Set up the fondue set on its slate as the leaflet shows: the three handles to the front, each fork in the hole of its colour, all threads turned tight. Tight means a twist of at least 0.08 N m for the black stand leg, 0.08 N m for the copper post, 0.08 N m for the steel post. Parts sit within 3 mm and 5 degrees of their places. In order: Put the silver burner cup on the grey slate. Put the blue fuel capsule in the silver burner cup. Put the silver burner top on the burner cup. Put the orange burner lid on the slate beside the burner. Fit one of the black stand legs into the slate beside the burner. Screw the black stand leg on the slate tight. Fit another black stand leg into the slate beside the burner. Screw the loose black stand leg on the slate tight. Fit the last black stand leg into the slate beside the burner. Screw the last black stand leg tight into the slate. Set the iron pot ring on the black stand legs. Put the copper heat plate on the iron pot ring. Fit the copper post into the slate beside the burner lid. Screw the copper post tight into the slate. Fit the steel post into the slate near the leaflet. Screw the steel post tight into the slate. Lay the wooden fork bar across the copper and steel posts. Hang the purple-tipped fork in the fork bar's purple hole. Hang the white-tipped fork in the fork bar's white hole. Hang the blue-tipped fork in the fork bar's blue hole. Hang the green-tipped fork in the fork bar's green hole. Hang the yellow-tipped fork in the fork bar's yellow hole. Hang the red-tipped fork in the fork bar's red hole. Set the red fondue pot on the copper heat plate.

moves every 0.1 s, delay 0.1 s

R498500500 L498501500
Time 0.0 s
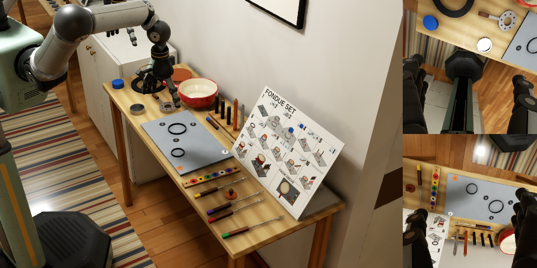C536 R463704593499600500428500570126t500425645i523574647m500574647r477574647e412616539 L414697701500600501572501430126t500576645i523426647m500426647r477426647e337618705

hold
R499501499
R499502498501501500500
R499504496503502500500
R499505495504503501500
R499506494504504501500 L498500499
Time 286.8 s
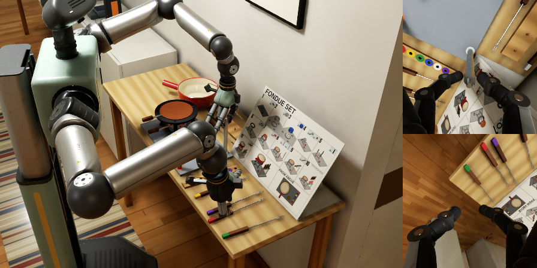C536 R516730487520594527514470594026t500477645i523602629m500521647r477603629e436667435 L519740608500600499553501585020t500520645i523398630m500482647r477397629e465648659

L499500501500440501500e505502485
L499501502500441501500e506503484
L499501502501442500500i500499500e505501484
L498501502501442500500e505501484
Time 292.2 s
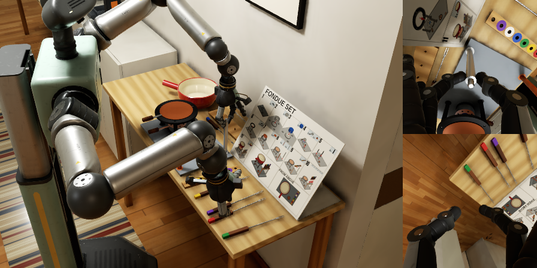C536 R515730487520594527514470594026t500477645i523602629m500521647r477603629e436667435 L519740608499600499443499418014t500518645i523414642m500486646r477422645e461632649

L498501502500448501500t500501500i500501501
L497501502500444501500t500502500i500499500m500497500r500498499
L497501502501443501500
L498501501501443501500m500498500
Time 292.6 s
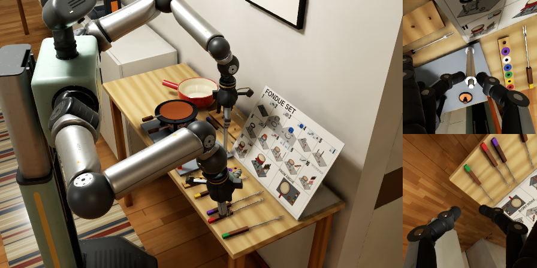C536 R515730487520594527514470594026t500477645i523602629m500521647r477603629e436667435 L519740608500600499516499401017t500519645i523413641m500485645r477421645e463640656

L498501501500442500500e509513489
L498501501500442500500i500493496r500492496
L497501501500442501500i500494496m500499501r500486492
L498501501500443501500i500489492m500498501r500483489e507506485
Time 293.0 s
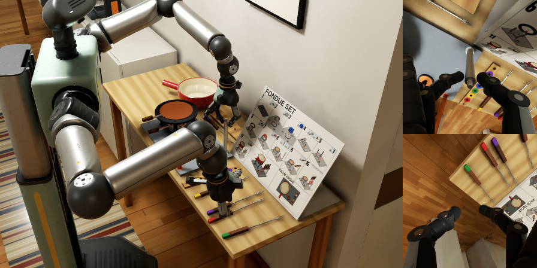C536 R516730487520594527514470594026t500477645i523602629m500521647r477603629e436667435 L519740608500600499580500440019t500520645i523413642m500484645r477419644e465646659

L498501501501442501500r500486490e506501482
L498500501501443500500i500493494r500490492e505500483
L498501501500443500500i500494495r500494495e505502485
L499500502500442500500i500494495r500497497e505500484
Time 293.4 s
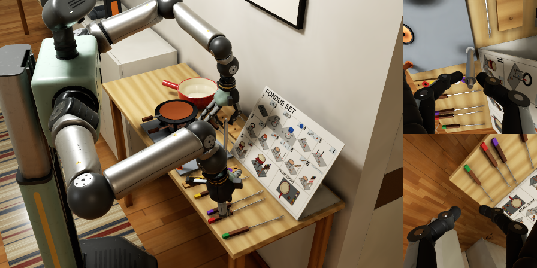C536 R515730487520594527514470594026t500477645i523602629m500521647r477603629e436667435 L519740608500600499595500532020t500520645i523403634m500482646r477400632e465647659

L499501501500442501500r500497498e506503484
L498501501500443501500e506502483
L498501501500443501500e506502484
L499500501500442500500e506501484
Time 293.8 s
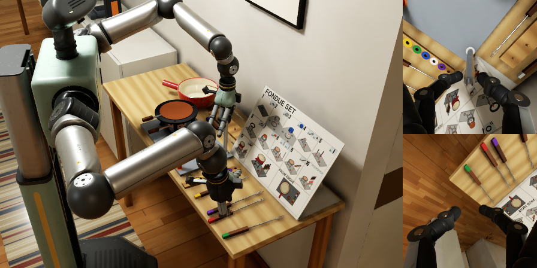C536 R515730487520594527514470594026t500477645i523602629m500521647r477603629e436667435 L519740608500600499537501593020t500520645i523398629m500482646r477399630e465647659

L499501502500442500500e506501483
L498501502500443501500e506503484
L498500502500443501500e506502483
L499501502500441501500e506503484
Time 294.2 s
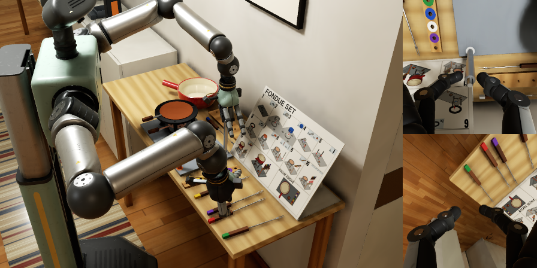C536 R515730487520594527514470594026t500477645i523602629m500521647r477603629e436667435 L519740607499600499454501589020t500520645i523397629m500482646r477398629e465647659

L499500502500444500500e505501484
L498501502500455500500
L498500501500468500500
L498501501500483500500
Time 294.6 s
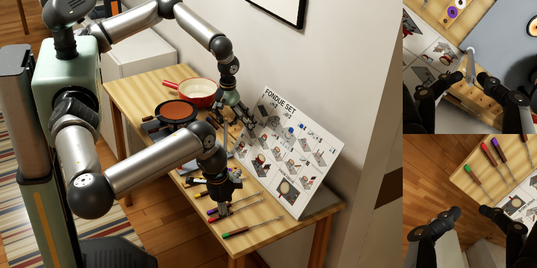C536 R515730487520594527514470594026t500477645i523602629m500521647r477603629e436667435 L520740608500600499406500534020t500520645i523397629m500482646r477398629e465647660

hold
hold
hold
Lt500496500m500503500
L497501501501500501500t500495500m500504500
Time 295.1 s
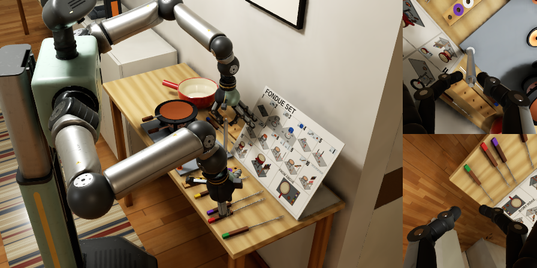C536 R515730487520594527514470594026t500477645i523602629m500521647r477603629e436667435 L520740608500600499403500525020t500520645i523397629m500482646r477398629e465649660

Lt500495500m500504500
L498501501500502500500t500498499m500502499
L499501501500511499500t500493497i500502501m500510496r500503503e504496483
L499501501500523499500t500487494i500505504m500519491r500506505
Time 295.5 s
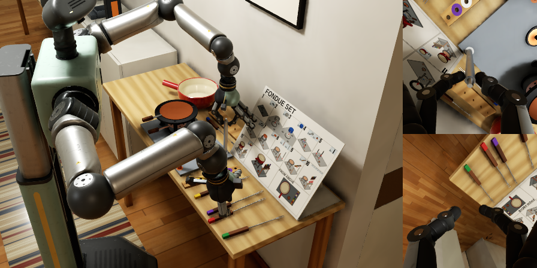C536 R515730487520594527514470594026t500477645i523602629m500521647r477603629e436667435 L519740608499600500404499528014t500517645i523398629m500485646r477398629e466649659

L498500501500539500500t500484493i500506505m500523489
L498500501500552500500t500484492i500506505r500506505e502489478
L498500501499557500500t500483493i500506505m500523489r500506505
L498500501499557500500i500506505r500507505e501487477
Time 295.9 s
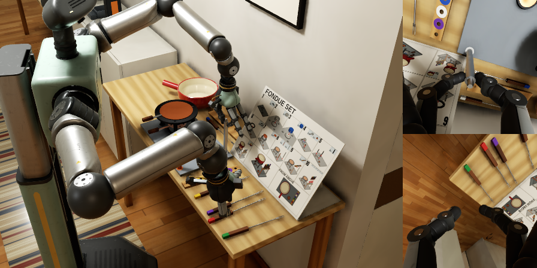C536 R516730487520594527514470594026t500477645i523602629m500521647r477603629e436667435 L519741607499600500439499579010t500515644i523404635m500487645r477404634e465644657

L498500501499558499500i500507505r500507505
L498500501500558499500i500506504r500506504
L498500501500558500500t500484493i500503502r500506504e500488474
L498500501500557500500t500485493i500503502m500522489
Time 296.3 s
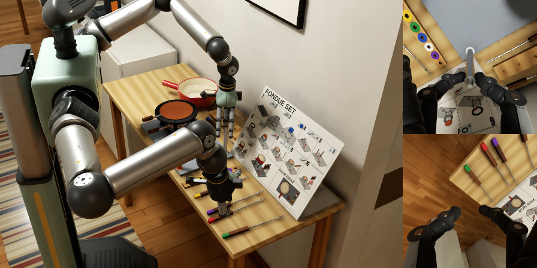C536 R515730487520594527514470594026t500477645i523602629m500521647r477603629e436667435 L519741607500600500521500598010t500515644i523411640m500487645r477411640e463638654

L498500501500558500500
L498500501499557500500m500521490r500501500e502497481
L497500502499557500500t500486494e504502486
L498500502499558499500e505504487
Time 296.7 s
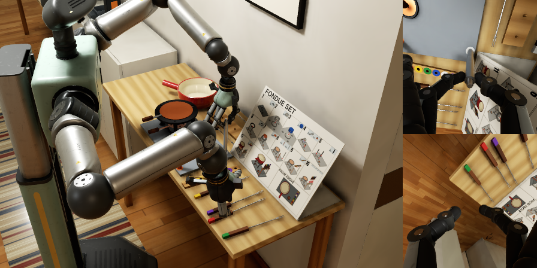C536 R516730487520594527514470594026t500477645i523602629m500521647r477603629e436667435 L519741607499600500588501547010t500515644i523413641m500487645r477416642e461633650

L498500502500557499500r500503501e504502485
L498500502500558499500m500520491r500504502e504503485
L498500502500558500500r500505502e505504486
L498500502500557500500r500505502e506505487
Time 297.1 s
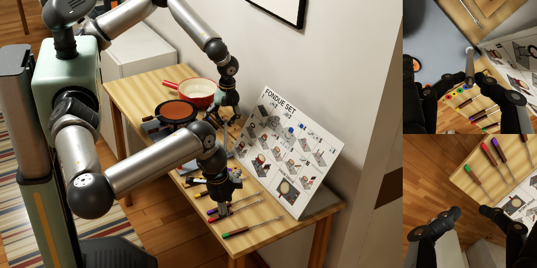C536 R515730487520594527514470594026t500477645i523602629m500521647r477603629e436667435 L519741608500600500596500473010t500515644i523413642m500487645r477417643e461632650

L499500502500557500500e505504486
L499500502499558500500e504503486
L499500502499557499500e505504487
L499500502500557499500e505504487
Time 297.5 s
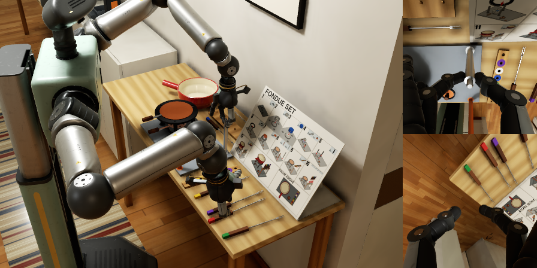C536 R515730487520594527514470594026t500477645i523602629m500521647r477603629e436667435 L519741608499600500532500405010t500515644i523413642m500487645r477422645e461633650

L499500502500558499500e506505486
L499500502500556500500e505505486
L499500502500545500500e506506487
L499500502500531500500
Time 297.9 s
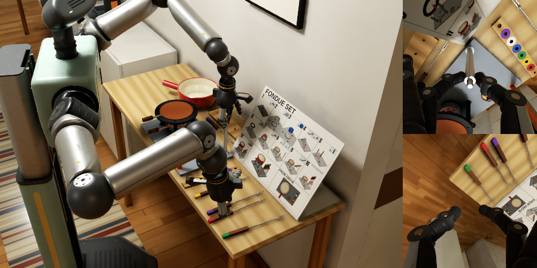C536 R515730487520594527514470594026t500477645i523602629m500521647r477603629e436667435 L519741608499600500452500412010t500515644i523413642m500487645r477422645e461633650

L499500502499517500500
hold
hold
Lt500490496m500514494
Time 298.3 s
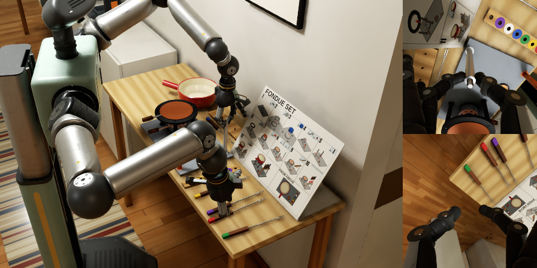C536 R515730487520594527514470594026t500477645i523602629m500521647r477603629e436667435 L519741608499600500434499425010t500515644i523413642m500487645r477422645e461633650

L499499502500498500500t500496499m500505499
L499499502500489500500t500501500m500499500
L499500502500477500500
L499500502500462500500t500500499
L498501502501451500500t500500499m500499499
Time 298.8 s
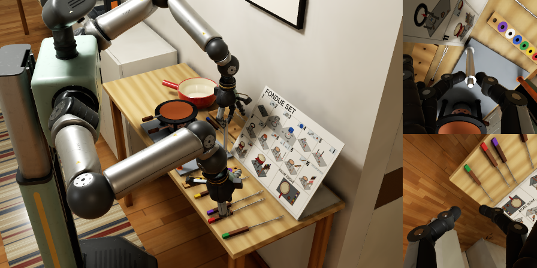C536 R515730487520594527514470594026t500477645i523602629m500521647r477603629e436667435 L519740608499600500448499415014t500517645i523413642m500486646r477422645e462634651

L498501502501447500500t500501499m500498500
L497501501500445500500
L497501502500445500500m500499500
L497501502500445501500
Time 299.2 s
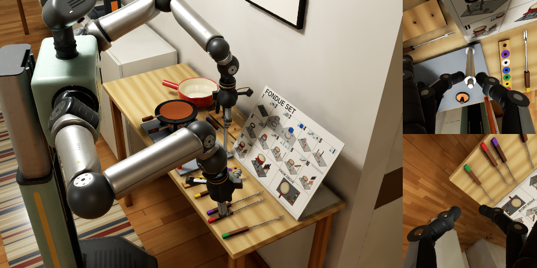C536 R516730487520594527514470594026t500477645i523602629m500521647r477603629e436667435 L519740608500600500522500402016t500518644i523413642m500484645r477422645e463640656

L498501501500445501500
L498501501501445500500
L498501501501446500500e507508486
L498501501500445500500e506504484
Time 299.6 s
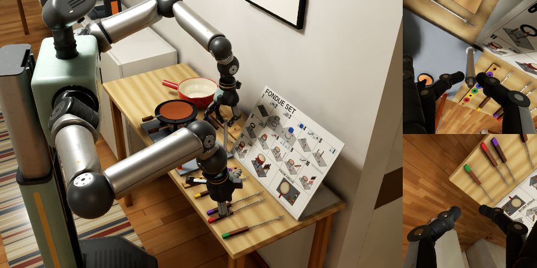C536 R515730487520594527514470594026t500477645i523602629m500521647r477603629e436667435 L519740608500600500586500450017t500519644i523413642m500484645r477422645e465646659

L498501501500445500500t500501500i500495497m500499500r500493497e505500483
L498501501500444500500i500492494m500498501r500484491
L498500501500445500500t500501501r500483491e506501483
L498501501500445501500i500493494r500485490e506500482
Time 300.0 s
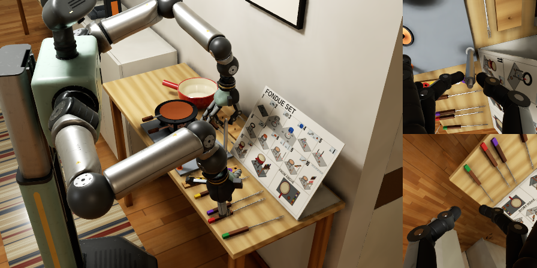C536 R515730487520594527514470594026t500477645i523602629m500521647r477603629e436667435 L519740608500600500595500530018t500519644i523410639m500484645r477416642e465647659

L499500501501446500500i500490492r500489492e505500483
L498501501500445500500m500499500r500493494e506504484
L499501501500445500500r500495496e506503484
L499501501500445500500e506501483
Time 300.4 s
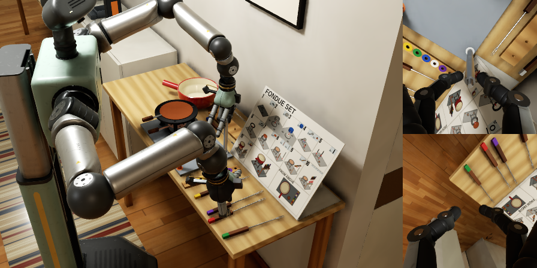C536 R515730487520594527514470594026t500477645i523602629m500521647r477603629e436667435 L519740607500600500543500590020t500520645i523400631m500482646r477399631e465647659

L498501502500445500500i500499499r500497497e506502483
L498501502500445500500r500498498e505501483
L499500502500446500500
L499500501500446500500r500498498e506502484
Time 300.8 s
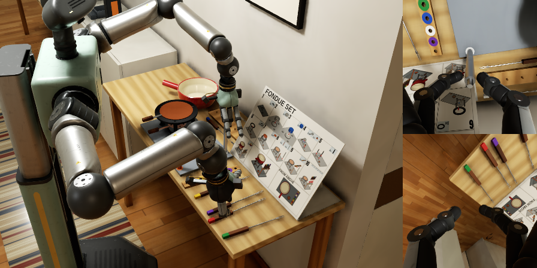C536 R515730487520594527514470594026t500477645i523602629m500521647r477603629e436667435 L519740607500600500472500596020t500520645i523398630m500482646r477398630e465646659

L498501502500445501500e505500483
L498500502500447500500e505499483
L498501502500458500500
L498501502500469500500
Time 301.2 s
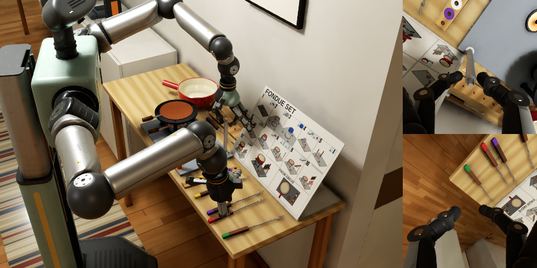C536 R515730487520594527514470594026t500477645i523602629m500521647r477603629e436667435 L519740608499600500407499537020t500520645i523398629m500482646r477399631e465646659

L498501502500483500500
hold
hold
L498501501
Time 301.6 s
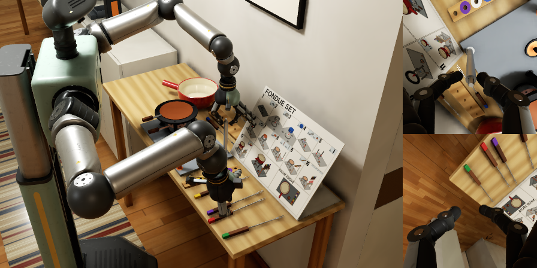C536 R516730487520594527514470594026t500477645i523602629m500521647r477603629e436667435 L520740608500600500400500508020t500520645i523398629m500482646r477399631e466648660

Lt500498500m500501501r500498498
L498502501t500495500m500504501
Lt500495500
Lt500495500m500506500
L498501501500502500500t500500499m500506500
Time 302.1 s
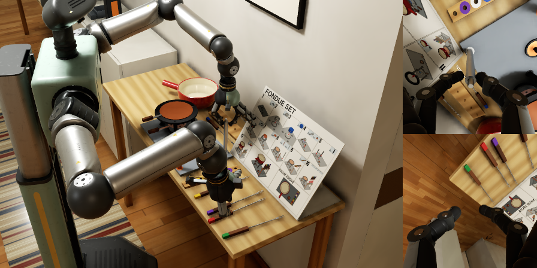C536 R515730487520594527514470594026t500477645i523602629m500521647r477603629e436667435 L519741608500600500400500509016t500517645i523398629m500484647r477400631e466648659

L499501501500511500500t500494497i500501501m500510496r500498498
L499501501500523500500t500486494i500506505m500520490r500501501e504495480
L498501501500538500500t500478490m500529483r500504503
L498500501500550499500i500506505r500507505e501488479
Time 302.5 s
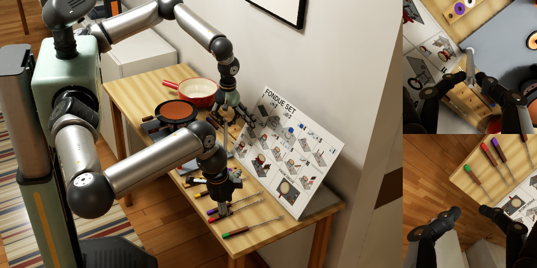C536 R516730487520594527514470594026t500477645i523602629m500521647r477603629e436667435 L520741607499600500403499526011t500516645i523399630m500488647r477400632e466647659

L498500501499554499500t500478490i500506505m500529483r500507505
L498500501499556500500t500479490i500506505r500507505e501487477
L498500501500555500500i500507505r500507504
L498500501500555499500r500507504
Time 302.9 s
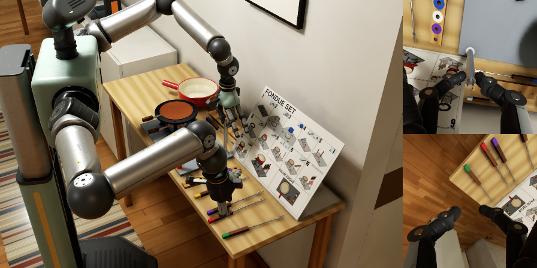C536 R515730487520594527514470594026t500477645i523602629m500521647r477603629e436667435 L519741607499600500450500587010t500515645i523406636m500488646r477408637e464641656

L498500501500556500500r500507504e503496480
L498500501500557500500i500503502r500507504
L498500501499556500500i500504502r500507504e504500484
L497500502500556500500e505505488
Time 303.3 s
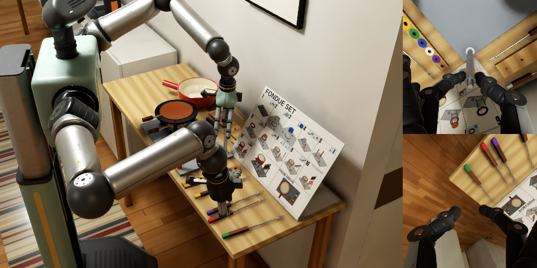C536 R516730487520594527514470594026t500477645i523602629m500521647r477603629e436667435 L519741607499600500521500598010t500515645i523411640m500488646r477415642e463637653

L498500502500556499500
L498500502500556499500i500504502e504502485
L498500502500556500500e506506487
L498500502500556500500
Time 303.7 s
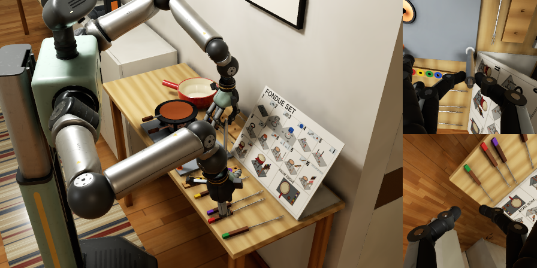C536 R515730487520594527514470594026t500477645i523602629m500521647r477603629e436667435 L519741607500600500591500541010t500515645i523416642m500488646r477421645e462637653

L498500502500556500500i500503501e504501485
L498500502500556500500e506506487
L499500502499556500500i500503501e506507488
L499500502499554500500e505503486
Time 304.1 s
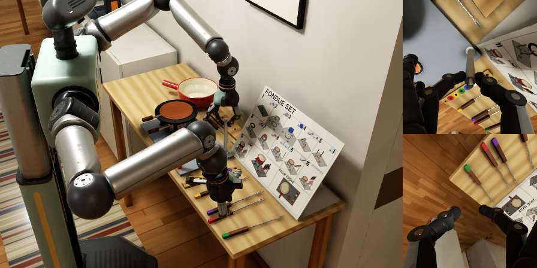C536 R515730487520594527514470594026t500477645i523602629m500521647r477603629e436667435 L519741608499600500591501459010t500515645i523420644m500488646r477421645e463637653

L498500502500544499500
L499500502500533499500e505503486
L499500502500526500500
L499500502500524500500
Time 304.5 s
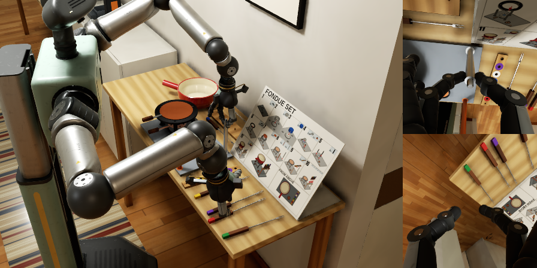C536 R515730487520594527514470594026t500477645i523602629m500521647r477603629e436667435 L519741608500600500547500412010t500515645i523421645m500488646r477421645e463637653

L499500502500523500500e506505487
L499500502500523500500
L499500502499523500500
L499500502500523499500e504503486
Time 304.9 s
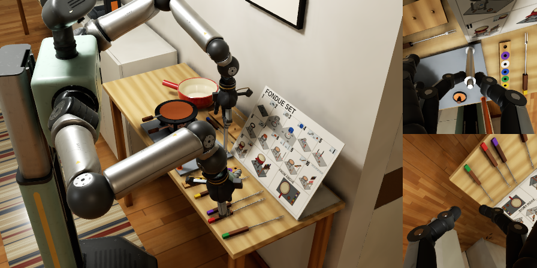C536 R515730487520594527514470594026t500477645i523602629m500521647r477603629e436667435 L519741608499600500513500401010t500515645i523421645m500488646r477421645e463637653

L499500502500524499500e506507488
L499500502500522500500
L499500502500514500500
L498500502
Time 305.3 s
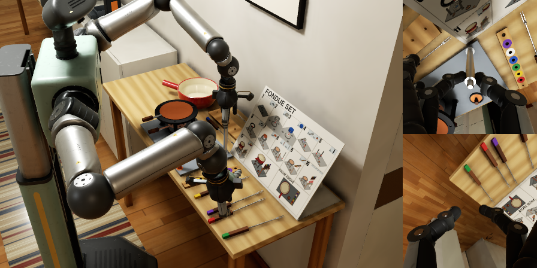C536 R515730487520594527514470594026t500477645i523602629m500521647r477603629e436667435 L519741608500600500483500401010t500515645i523421645m500488646r477421645e463637653

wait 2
Lt500489496m500516493
Lt500499500m500501500
Lt500501500m500499500
L497500502
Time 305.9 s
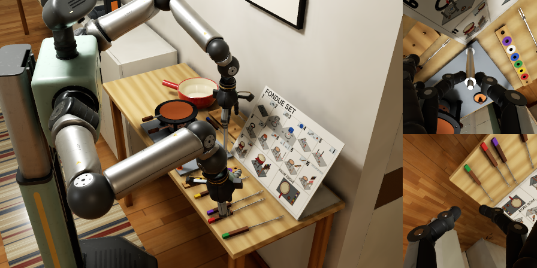C536 R515730487520594527514470594026t500477645i523602629m500521647r477603629e436667435 L520741608500600500475500403012t500516645i523421645m500487647r477421645e463637653

Lt500500499m500500499
L498499502t500500499m500499499
L498490502t500504499i500498499m500495499r500498499
L499481501t500507499i500488494m500493500r500488493
L498478501t500507500i500483491r500483490
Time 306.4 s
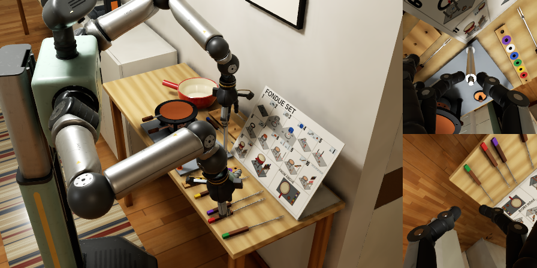C536 R516730487520594527514470594026t500477645i523602629m500521647r477603629e436667435 L519738608500600500475500403018t500519645i523421644m500484646r477420645e462636653

L498481501t500503500i500484490r500483489
L498490502i500489492r500489492
L499498502t500499500i500492493r500494495
Li500494495
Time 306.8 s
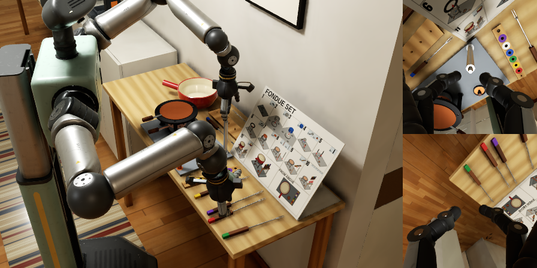C536 R515730487520594527514470594026t500477645i523602629m500521647r477603629e436667435 L519731608500600500475500403027t500524645i523403634m500479646r477403634e460631653

hold
Lr500497497
Lt500507503i500503502m500492502r500501500
Lt500523506i500512509m500480504r500509506
Lt500539504i500522514m500460503r500517510
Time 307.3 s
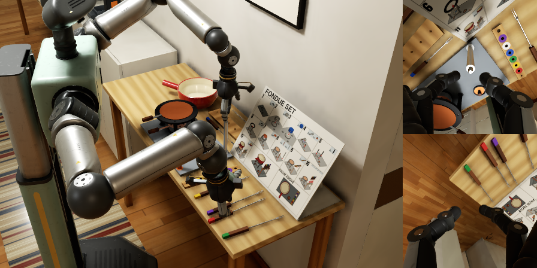C536 R515730487520594527514470594026t500477645i523602629m500521647r477603629e436667435 L519731608500600500475500403032t500526646i523400631m500476647r477404635e460632653

Lt500543499i500524514m500459499r500515508
Lt500533496m500469497r500509504
Lm500481496r500502500
Lt500513497r500497498
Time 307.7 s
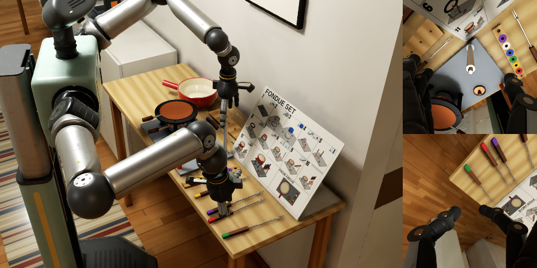C536 R515730487520594527514470594026t500477645i523602629m500521647r477603629e436667435 L519731608500600500475500403116t500567648i523424646m500433648r477425648e460632653

Lt500508497r500496497
L498500501t500502498i500503500m500501499r500501498
L495502498500499500500t500495499i500506500m500505500r500505498
L493505495500496500500t500492499i500509500m500508500r500508498
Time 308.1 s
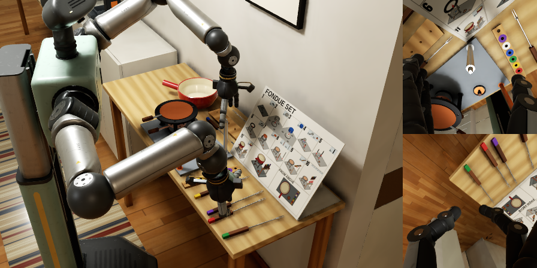C536 R515730487520594527514470594026t500477645i523602629m500521647r477603629e436667435 L519731608500600500475500403126t500575646i523426647m500427647r477426649e460632653

L491507492500492500500t500490500i500510500m500510500r500508498
L489508490500487500500t500490500i500510500m500511500r500508499
L488509489500483500500t500491500i500510500m500511500r500509500
L487510488500481500500i500511500m500510500r500510500
